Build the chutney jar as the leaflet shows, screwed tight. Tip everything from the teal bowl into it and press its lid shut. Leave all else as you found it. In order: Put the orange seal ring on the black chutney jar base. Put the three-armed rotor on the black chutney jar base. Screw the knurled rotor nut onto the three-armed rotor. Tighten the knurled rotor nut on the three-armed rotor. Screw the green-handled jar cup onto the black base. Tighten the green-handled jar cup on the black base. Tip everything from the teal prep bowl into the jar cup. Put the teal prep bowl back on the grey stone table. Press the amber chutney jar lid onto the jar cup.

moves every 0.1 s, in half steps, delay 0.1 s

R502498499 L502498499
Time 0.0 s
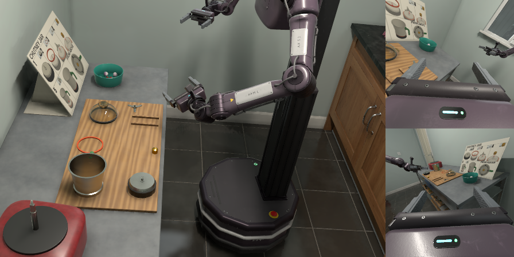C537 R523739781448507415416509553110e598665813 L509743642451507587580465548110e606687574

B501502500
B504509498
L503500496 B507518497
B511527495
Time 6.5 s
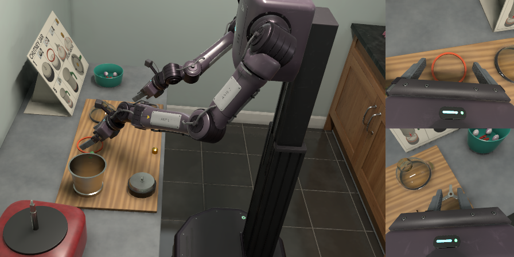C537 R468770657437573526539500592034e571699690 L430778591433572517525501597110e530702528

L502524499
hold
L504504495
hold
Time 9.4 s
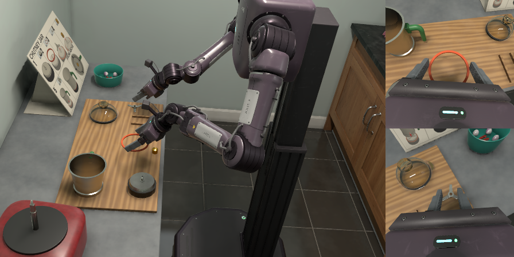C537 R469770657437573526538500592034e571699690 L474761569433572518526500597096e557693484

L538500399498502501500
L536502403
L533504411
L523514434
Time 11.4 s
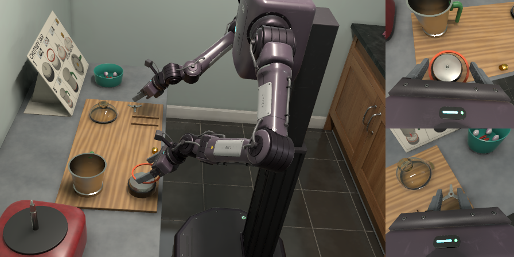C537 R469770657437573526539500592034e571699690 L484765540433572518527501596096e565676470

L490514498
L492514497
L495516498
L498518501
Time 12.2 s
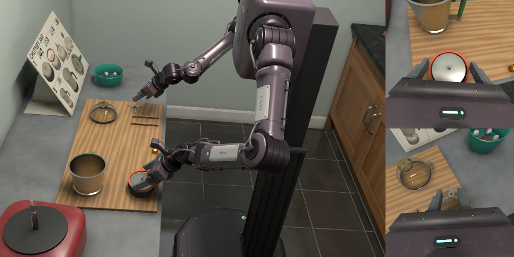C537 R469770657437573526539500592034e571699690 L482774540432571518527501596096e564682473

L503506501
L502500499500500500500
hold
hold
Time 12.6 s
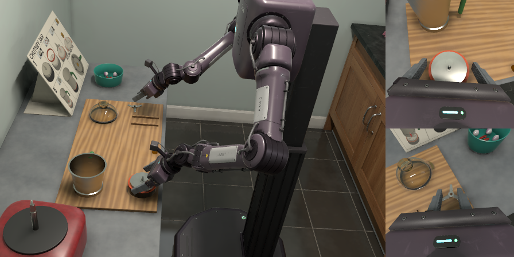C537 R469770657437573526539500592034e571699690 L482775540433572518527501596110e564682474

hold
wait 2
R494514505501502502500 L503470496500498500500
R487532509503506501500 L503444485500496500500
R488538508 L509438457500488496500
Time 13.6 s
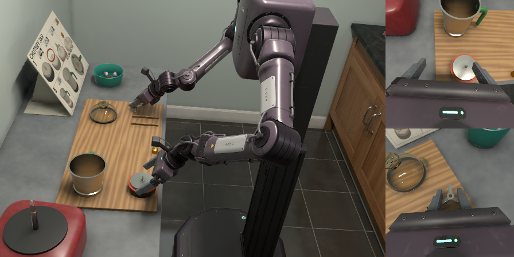C537 R466780659438572530542499591034e568703684 L485759520435576505507500600110e566661463

R502502499500500500476 L520466402498470496500
L518464403499470498500
L517464401498470501500
L520466402498470501500
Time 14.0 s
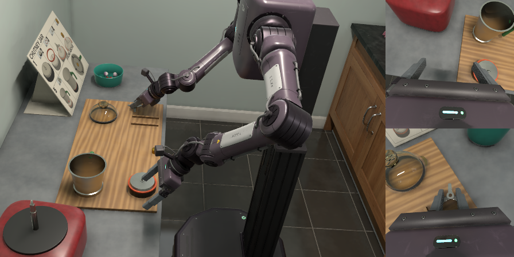C537 R465780658438572530542499591016e568703684 L489751498436576490484500599110e567644459

L520466402498470501500
L520464402497470504500
R501500502498500501494 L520464404496470506500
L517466410496472506500
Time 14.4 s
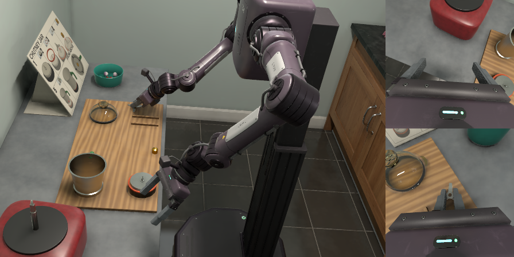C537 R465780658438572529542500591015e568703684 L493744476439575474462501593110e566628460

L514468418497476508500
L514472435497482508500
L511480452498486505500
L507488474
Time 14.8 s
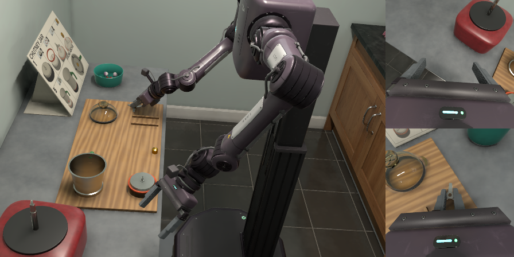C537 R465780658437572529542500591015e568703684 L495738461439571465449499586110e566620461

L504494494498496501500
hold
hold
hold
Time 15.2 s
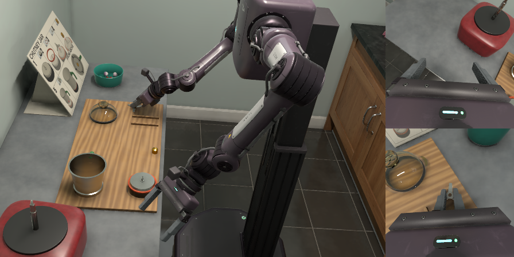C537 R465780658438572529542500591015e568703684 L495738460440571463447500585110e567620461

hold
R505480479500490500500
R509462452500480500500
R513466421500468500500e504496507
R517478397500458500500e502500499
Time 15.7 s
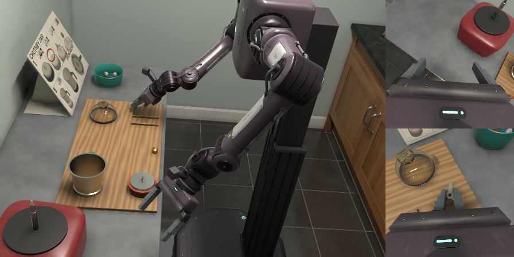C537 R467775648434573520529499596015e569702686 L495738460440571463447500585110e567620461

R519484384500454500500
R518486385498454501500
R518486387498454501500
R522486385498454501500
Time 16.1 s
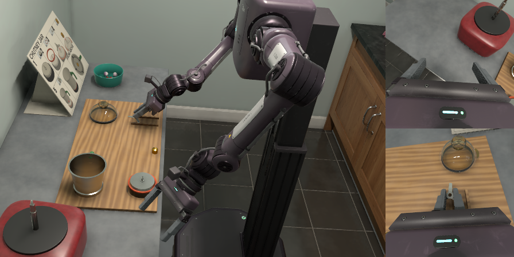C537 R471772623431572497494499600015e567702685 L495738460440571463447500585110e567620461

R522486385498454501500e483510484
R523486387500454500500e482512478
R523486387500454500500
R525486386499454498500
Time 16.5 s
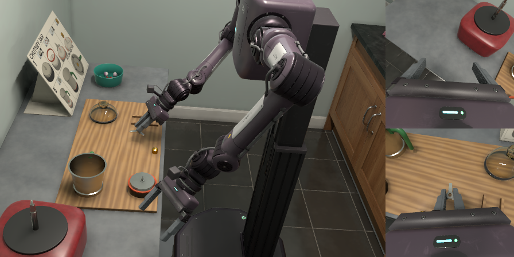C537 R475769597436572473460499592015e562704681 L495738460440571463447500585110e567620461

R526486388499454498500
R524486389500454500500
R526486388498454501500e465514453
R525484391497456499500e466514448
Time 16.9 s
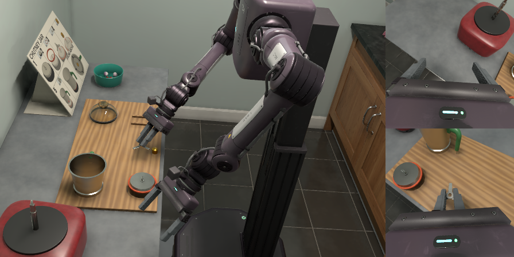C537 R480766572449572453431499573015e554707673 L495738460440571463447500585110e567620461

R525486400499458498500e449504452
R523488409500462500500e437496456
R520490425500468500500
R517492442499474498500
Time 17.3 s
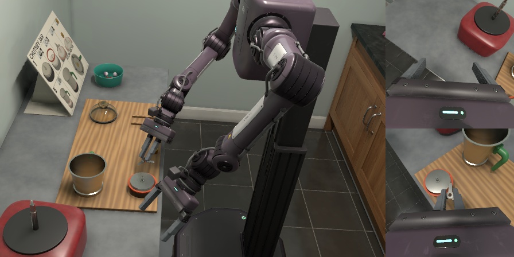C537 R485764551465572441413499550015e543707663 L495738460440571463447500585110e567620461

R511494469499484498500
hold
R501496502
hold
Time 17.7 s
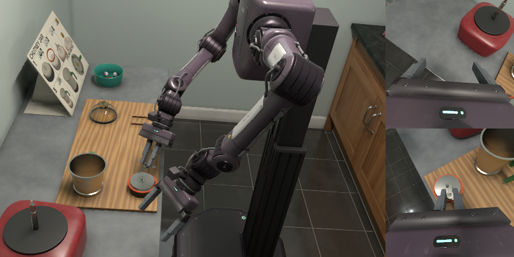C537 R486763547470572438410500544015e541707660 L495738460440571463447500585110e567620461

hold
hold
R502500504
R503500505
hold
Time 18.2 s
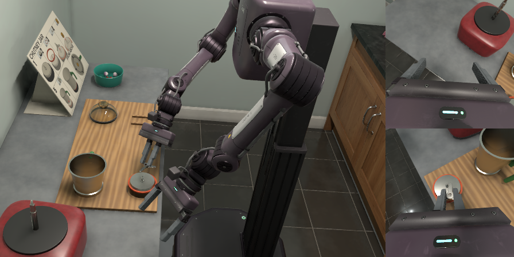C537 R486763547470572438410500544015e541707661 L495738460440571463447500585110e567620461

R502498504
hold
hold
R498500492
R497502481
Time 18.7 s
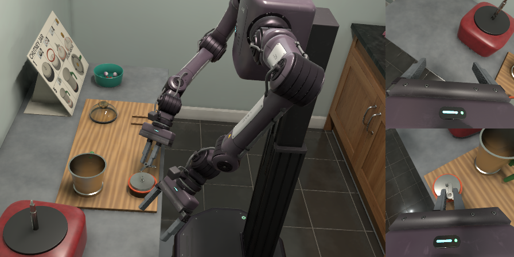C537 R486763547470572438410500544015e541707660 L495738460440571463447500585110e567620461

R495504473
R496504471
R495502473
R496502479
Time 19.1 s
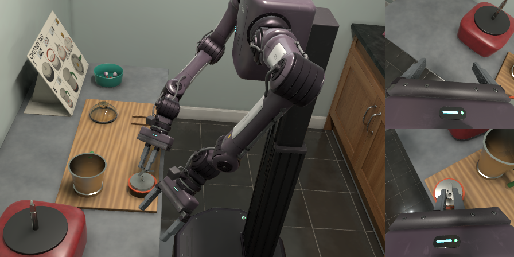C537 R484765540470572438410500544015e539707654 L495738460440571463447500585110e567620461

R498502487
R502504495
R503506501e487494496
R503508501e482492500
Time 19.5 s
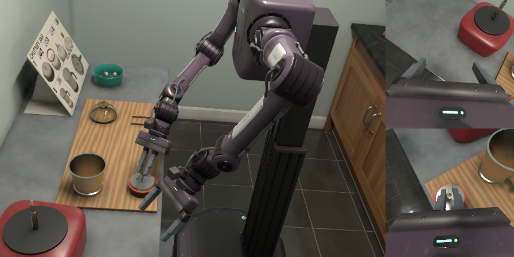C537 R484766538470573438410500544015e537706652 L495738460440571463447500585110e567620461

R499512503
R502518504
R504518503
R503514501500500500518
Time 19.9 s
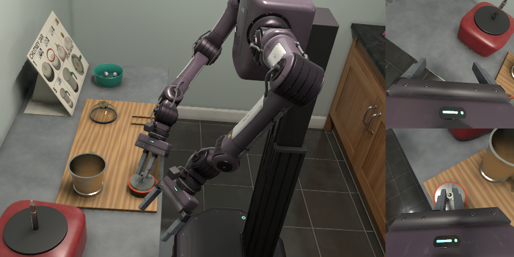C537 R484769538470572438410500544015e536706652 L495738460440571463447500585110e567620461

R502508504
hold
hold
hold
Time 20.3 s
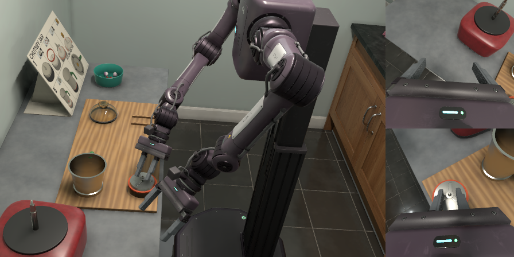C537 R484771538470572438410500544033e536706651 L495738460440571463447500585110e567620461

hold
hold
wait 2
R494478519501504502500 L501506533514490502496
R487462540501510502500 L500516565530480505490
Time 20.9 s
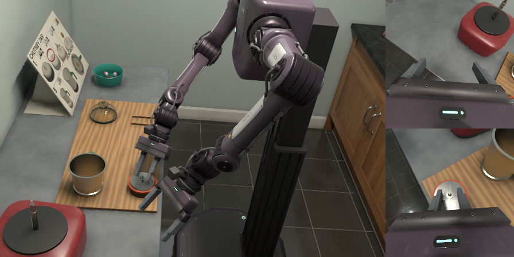C537 R483769539469573439411499545033e536706653 L495739462441572465445496583110e567620461

R477470573501516502500 L498520584538472508500
R468486595501520502500 L497522596541466506483
R461494603501522502500e520494562 L498524605545460504500
R463496602501522502500e523492558 L498526609547458503493
